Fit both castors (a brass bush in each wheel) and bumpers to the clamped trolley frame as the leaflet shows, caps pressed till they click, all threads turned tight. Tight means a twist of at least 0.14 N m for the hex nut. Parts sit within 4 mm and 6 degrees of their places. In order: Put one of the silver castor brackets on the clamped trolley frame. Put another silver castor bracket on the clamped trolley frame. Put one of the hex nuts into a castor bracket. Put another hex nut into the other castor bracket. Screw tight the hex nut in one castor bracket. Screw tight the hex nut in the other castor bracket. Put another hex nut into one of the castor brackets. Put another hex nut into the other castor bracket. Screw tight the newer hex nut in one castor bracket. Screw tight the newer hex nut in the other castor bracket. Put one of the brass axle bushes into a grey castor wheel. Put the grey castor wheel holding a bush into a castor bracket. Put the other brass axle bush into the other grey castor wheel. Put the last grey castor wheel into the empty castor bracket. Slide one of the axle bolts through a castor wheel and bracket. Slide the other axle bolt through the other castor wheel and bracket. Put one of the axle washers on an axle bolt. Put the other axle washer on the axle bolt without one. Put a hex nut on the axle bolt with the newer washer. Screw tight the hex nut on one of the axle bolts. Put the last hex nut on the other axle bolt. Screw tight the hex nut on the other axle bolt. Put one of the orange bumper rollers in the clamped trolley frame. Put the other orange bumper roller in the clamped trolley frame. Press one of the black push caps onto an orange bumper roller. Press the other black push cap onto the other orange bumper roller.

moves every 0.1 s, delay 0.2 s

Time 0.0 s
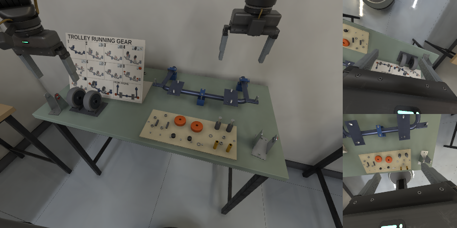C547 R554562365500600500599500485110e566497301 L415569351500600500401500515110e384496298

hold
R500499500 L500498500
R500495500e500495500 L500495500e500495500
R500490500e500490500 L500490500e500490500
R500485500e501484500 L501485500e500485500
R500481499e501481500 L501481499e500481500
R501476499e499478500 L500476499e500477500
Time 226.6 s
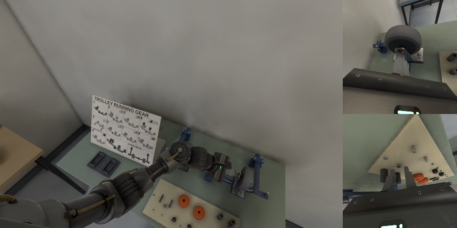C547 R555703273474582551411500454024e632620240 L571673321583556495462549422000e463634288

hold
R500501500500500500476
hold
hold
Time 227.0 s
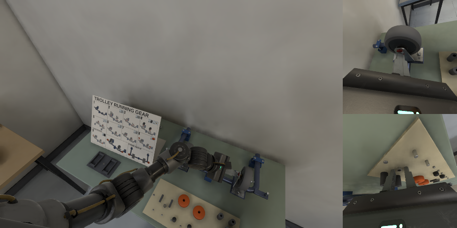C547 R555704273474582551411500454024e632620240 L571673321583556495462549422000e463634288

hold
hold
hold
hold
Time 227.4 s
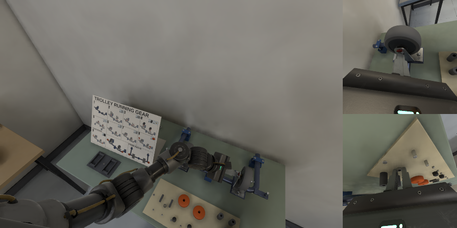C547 R555704273474582551411500454012e632620240 L571673321583556495462549422000e463634288

hold
hold
hold
hold
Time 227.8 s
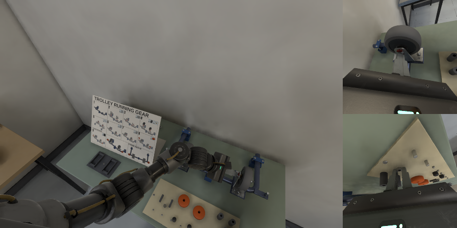C547 R555704273474582551411500454012e632620240 L571673321583556495462549422000e463634288

hold
hold
hold
hold
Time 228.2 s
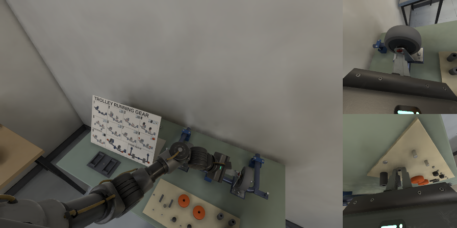C547 R555704273474582551411500454012e632620240 L571673321583556495462549422000e463634288

R501496501
R502487501501501501500
R504467504503505507500
R508449507505511514500
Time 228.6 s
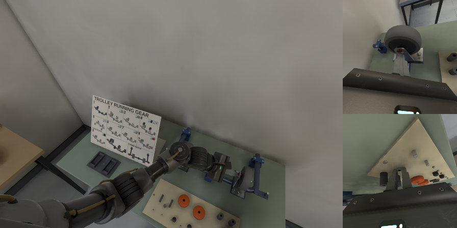C547 R555703273474582551411500454012e633620239 L571673321583556495462549422000e463634288

R515441514508518524500e526472481
R521443519511522531500e527469480
R525452522511522537500e524469482
R528460523511521540500e520473484
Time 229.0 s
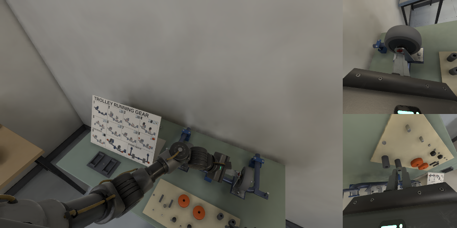C547 R559684277467571562406483469012e642610233 L571673321583556495462549422000e463634288

R529469524510518542500e513481489
R530477524509515543500e505492493
R531485525507511544500e498503497
R532492526507508544500e491515499
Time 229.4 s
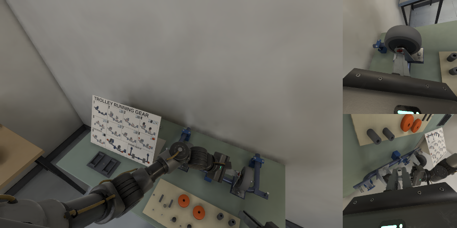C547 R569669286456541580422438488012e647602228 L571673321583556495462549422000e463634288

R533501530506505544500e481529502
R533509533505503543500e470541499
R528513531504501531500e469540497
R521515526502500518500e474531498
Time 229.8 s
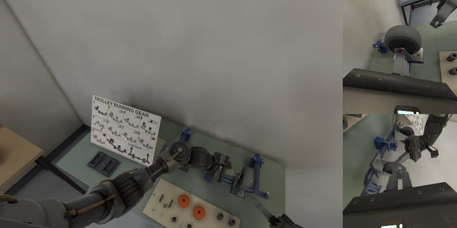C547 R582667297450504586469406487012e641611228 L571673321583556495462549422000e463634288

R511510516500501507500e485517501
R504505507
R501501501
R501500500500500500500
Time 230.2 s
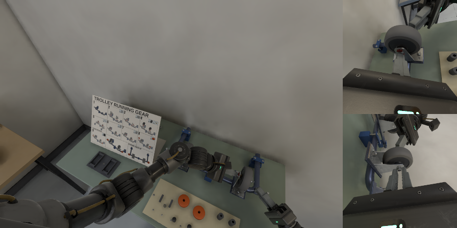C547 R589672305450490586492402484012e634620228 L571673321583556495462549422000e463634288

hold
R500500500
hold
hold
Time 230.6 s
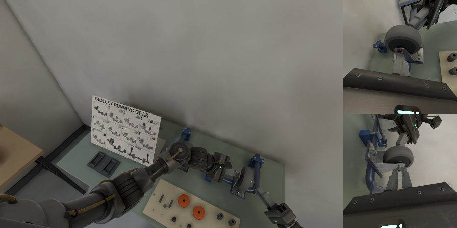C547 R589672306451491587492402485012e634620228 L571673321583556495462549422000e463634288

hold
hold
hold
hold
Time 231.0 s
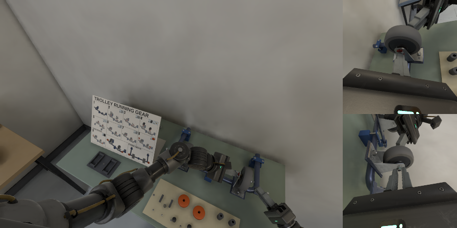C547 R589672306451491587492402485012e634620228 L571673321583556495462549422000e463634288

hold
hold
R504499507
R506498514
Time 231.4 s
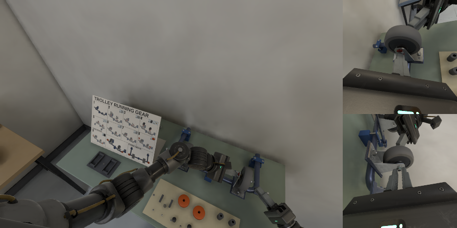C547 R589672306451491587492402485012e634620228 L571673321583556495462549422000e463634288

R505497517501501501500
R502498513
R499499508
R497499503
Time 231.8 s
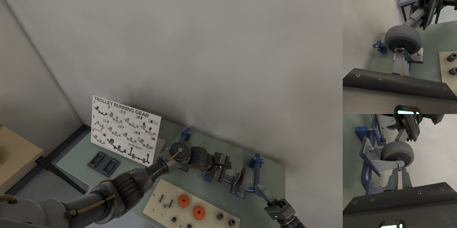C547 R590671310451490587493402484012e634620230 L571673321583556495462549422000e463634288

R496500501
R497500501
R498500502
hold
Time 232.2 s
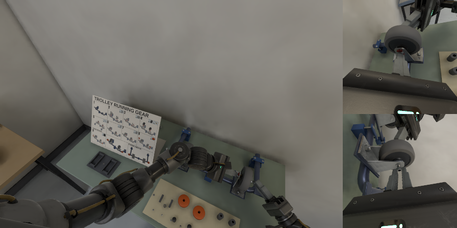C547 R589671312452490587493402484012e633620231 L571673321583556495462549422000e463634288

R500500500
hold
R500500500500500500500
hold
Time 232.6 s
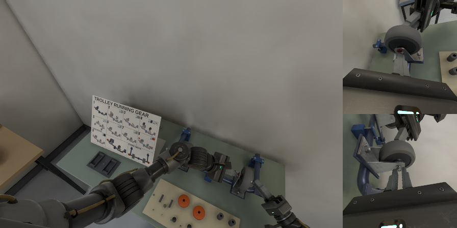C547 R589671312451490587492402484012e633620231 L571673321583556495462549422000e463634288

hold
hold
R499500500
R499500501498500501500
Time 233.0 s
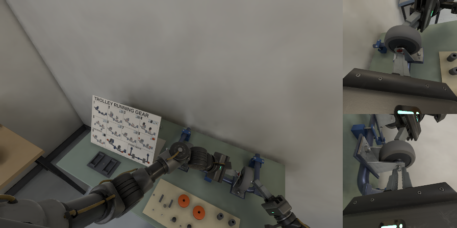C547 R589671312451490587492402484012e633620231 L571673321583556495462549422000e463634288

R498501501490500505500
R499501501481500510500
R499502501469499516500
R498502501460499520500
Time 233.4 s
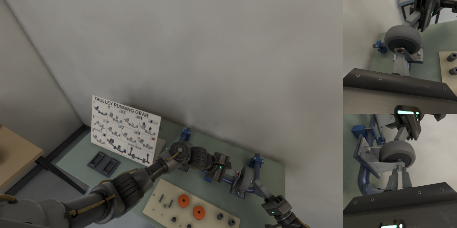C547 R589672313452495588496400492012e637616231 L571673321583556495462549422000e463634289

R498502500455499521500e534449508
R498502499454499522500
R497502499454499523500
R497502499453499523500
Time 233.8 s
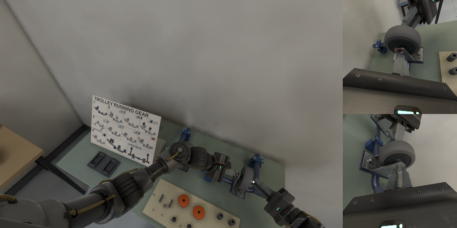C547 R589672313449527581522412543012e649598233 L571673321583556495462549422000e463634289

R497501498454500523500
R497501498454500523500
R497501498453499523500e499488529
R497500498453499523500
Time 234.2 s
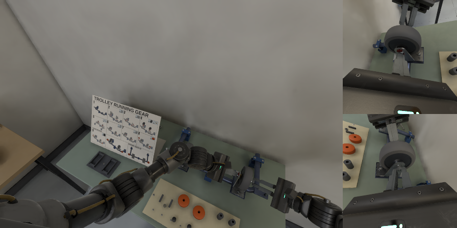C547 R588673312436552556542463583012e654587238 L571673321583556495462549422000e463634289

R497500498453499523500
R497500498454499522500
R498499498453499523500
R498499498453500522500
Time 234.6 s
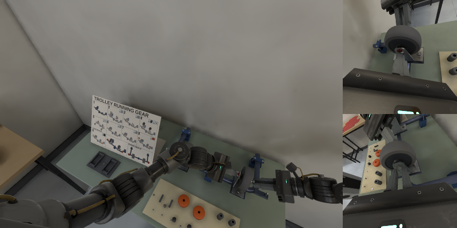C547 R588673310418553521542531586012e650588252 L571673321583556495462549422000e463634288

R498499498453500523500
R498498498455500522500e451527556
R498498500462500519500
R499498500471500514500
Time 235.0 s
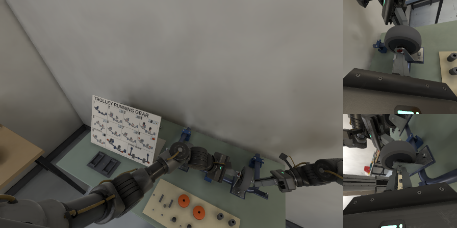C547 R587672310405529493523585548012e635597273 L571673320583556495462549422000e463634288

R499499500483500508500
R499499500493500503511
hold
hold
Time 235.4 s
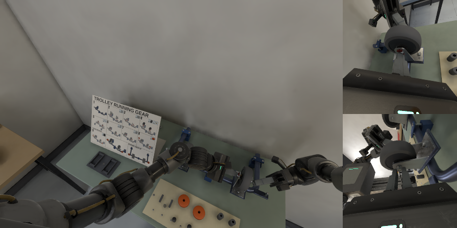C547 R587672310401510486507598516012e624604281 L571673321583556495462549422000e463634288

hold
R500500500501500499500
R501501499509500495500
R502502499520500491500
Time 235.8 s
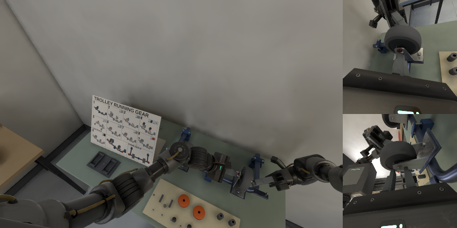C547 R587672310401510486507598516023e624603281 L571673321583556495462549422000e463634288

R502503498532500485500
R502503499540500480500
R503501500544500477500e549473442
R503500502546500477500
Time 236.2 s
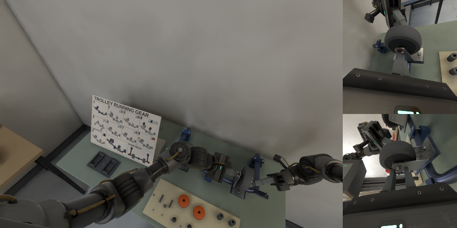C547 R587673309404527492521587544023e638595269 L571673320583556495462549422000e463634288

R502500503546501478500
R502500504546501478500
R502500503546501478500
R502500502546501478500
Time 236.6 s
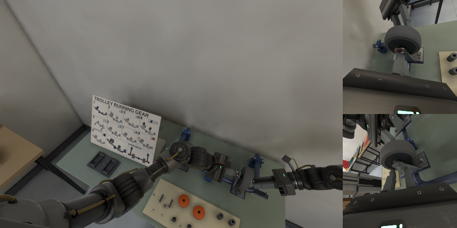C547 R588673310417553517540536584023e651588249 L571673321583556495462549422000e463634288

R502500502546501478500e506500468
R502499502546501478500
R502498502546501478500
R501499501547501478500
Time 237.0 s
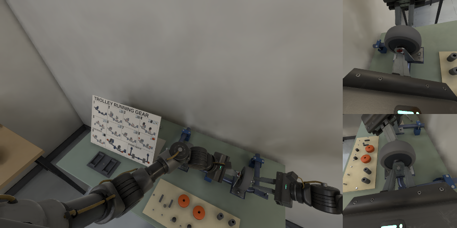C547 R588673312434554552541469586023e654588237 L571673321583556495462549422000e463634289

R501499501547501478500
R501499500547501478500
R501498500546501478500e471549495
R500498499546501478500
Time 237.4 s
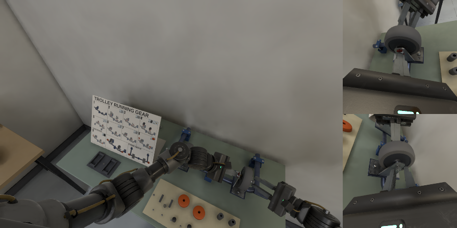C547 R589672313447531579523415548023e648601231 L571673321583556495462549422000e463634288

R499498499539501481500
R498499498531501486500
R499499498518501492500
hold
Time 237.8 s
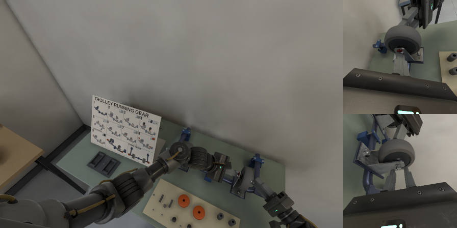C547 R589671313452497587497400495023e636618230 L571673321583556495462549422000e463634288

hold
hold
hold
R500500499500500500477
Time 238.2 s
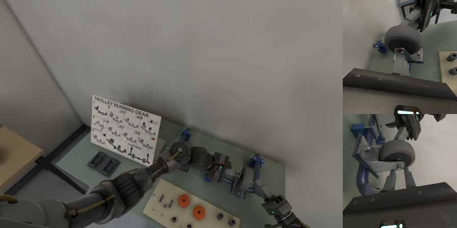C547 R589671313452490587492402484023e633620230 L571673321583556495462549422000e463634288

hold
hold
hold
R500500500
hold
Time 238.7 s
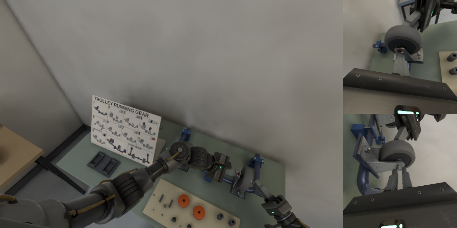C547 R589671312452490587492402484012e633620230 L571673321583556495462549422000e463634288

R500500500498500501500
R500501500490499505500
R500502501480499510500
R500503501468499516500
R499503499460499519500e534454505
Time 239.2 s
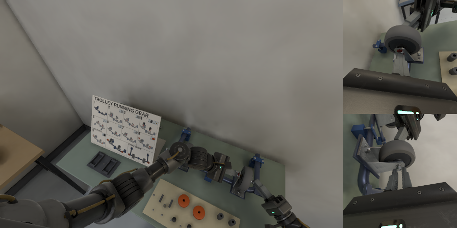C547 R589671313452495587497400492012e637616230 L571673321583556495462549422000e463634288

R499503499455499521500
R498502498454499522500
R498502498454499522500
R498502497454499522500
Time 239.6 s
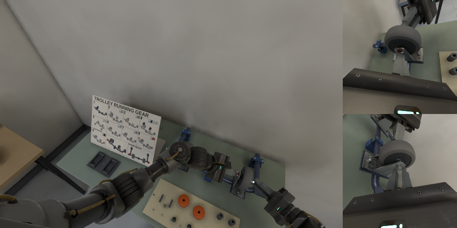C547 R589673313448527581522413544012e649598232 L571673321583556495462549422000e463634288

R498501498454499522500
R498501498454499522500e504481525
R498501498454499523500
R498500497454499523500
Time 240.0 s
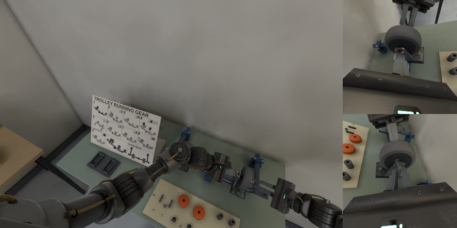C547 R588673311436553555541464584012e654587238 L571673321583556495462549422000e463634288

R498500497454499523500
R498500497454499522500
R498500497454500522500
R499499497454500522500
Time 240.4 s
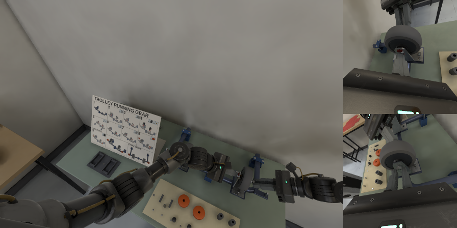C547 R588673310418554520541531585012e650589252 L571673320583556495462549422000e463634288

R499499497454500523500e458521561
R499499498456500522500
R499498499462500518500
R500498500471500514500
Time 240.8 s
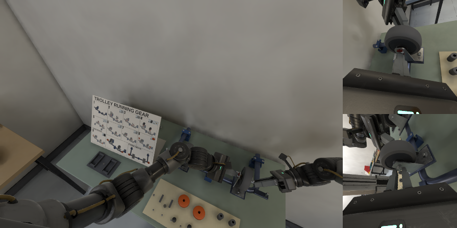C547 R587673309405530492523585548012e635597274 L571673320583556495462549422000e463634288

R500499500484500508500
R500500500494500504511
hold
hold
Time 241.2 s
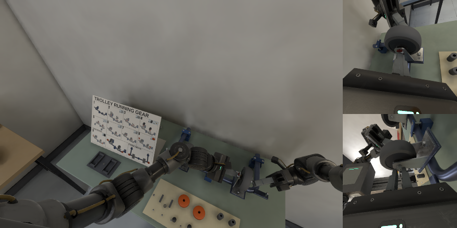C547 R587672309402510485508599515012e623604281 L572673320583556495462549422000e463634288

hold
R500501500502500499500
R500501500510500495500
R500501500520500491500
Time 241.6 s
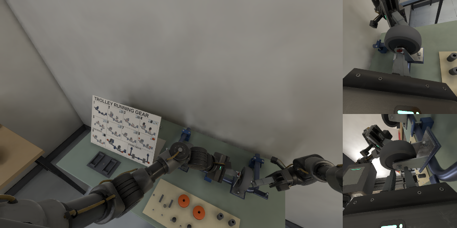C547 R587672309402510485508598516023e623604281 L571673321583556495462549422000e463634288

R501502499532500485500
R501503499540500481500
R503502500545500478500
R504501502547500477500e542479438
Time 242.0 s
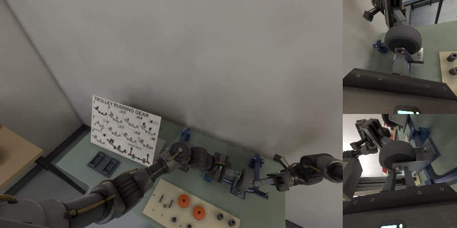C547 R587673309405531493523583550023e637596270 L571673320583556495462549422000e463634288

R503500503546501477500
R502499504546501477500
R502499504547501478500
R502499503547501478500
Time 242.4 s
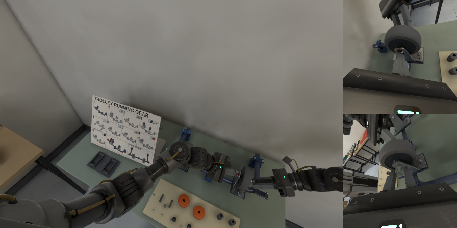C547 R587673311419555520541528587023e651589249 L571673321583556495462549422000e463634288

R502500502546501478500
R502499502546501478500
R502499501546501478500e495518478
R502499501547501478500
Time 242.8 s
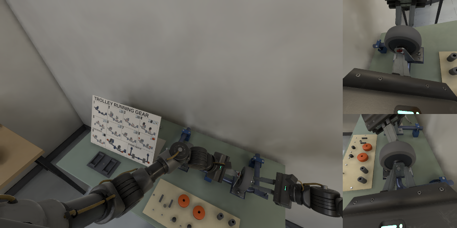C547 R588673312436553555539461583023e653589235 L571673321583556495462549422000e463634288

R501498501547501478500
R502498500547501478500
R501497500547501478500
R501498499546501479500e465551497
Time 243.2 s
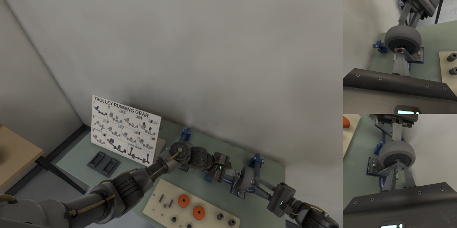C547 R589672313448527581520412542023e648601229 L571673321583556495462549422000e463634288

R499498499539501482500
R499499498530501486500
R499500498518501492500
hold
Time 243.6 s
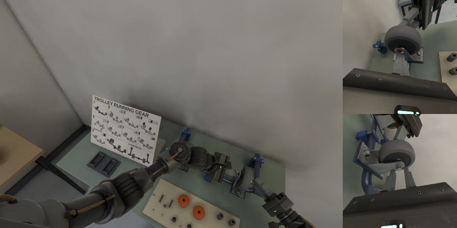C547 R589671313451494587496400491023e636618228 L571673321583556495462549422000e463634288

hold
R500500500500500500500
R500500500
hold
hold
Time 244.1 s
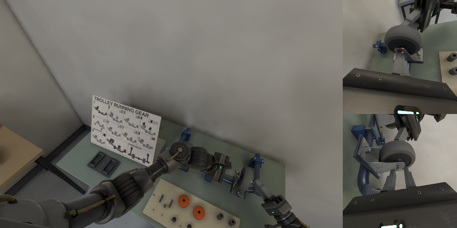C547 R589671313451490587493401485023e633621228 L571673321583556495462549422000e463634288

hold
R501500499500500500477
hold
hold
R500500500
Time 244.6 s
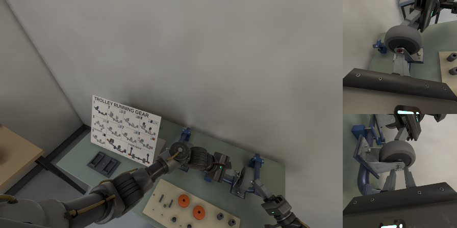C547 R589671312451490587493401485013e634620228 L571673321583556495462549422000e463634288

R500500500499500501500
R500500500491500504500
R500501501481500509500
R500501501469500515500
R500502500460500520500
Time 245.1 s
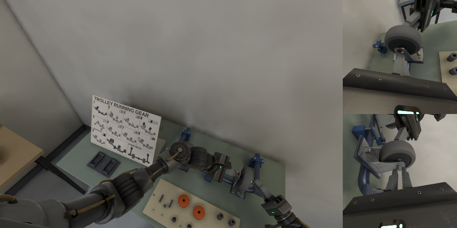C547 R589671313452495587496400492012e637616228 L571673321583556495462549422000e463634288

R500502499455500522500
R499502499454500522500
R499502498454500522500e521458514
R499502498454499523500
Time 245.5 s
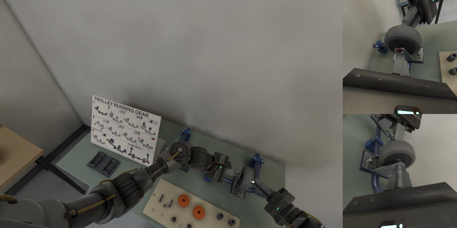C547 R589672312449528581522413543012e649599229 L571673321583556495462549422000e463634288

R499502498454499523500
R499501498454500523500
R499500497454500522500
R499500497454500522500
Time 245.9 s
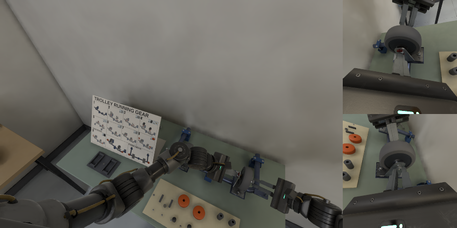C547 R588673311436553555541463583012e653588236 L571673321583556495462549422000e463634288

R499500497454499523500
R499500497453499523500
R499500497453500523500
R499499497454500522500
